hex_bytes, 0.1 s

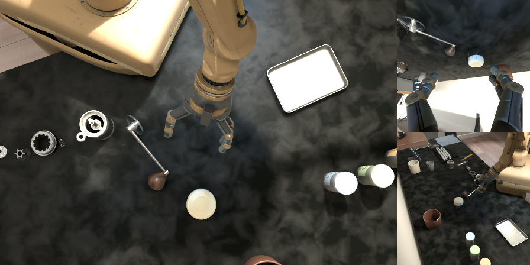R -2 668 55, -20 81 -55, 97 11 -20, 88, tips 0 -51 122, 10 51 123, -10 51 123. Camera 825, 0 100 10, 100 0 0

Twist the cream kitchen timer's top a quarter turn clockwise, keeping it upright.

7B97FE8547988949C62B1800800800800800800800800800
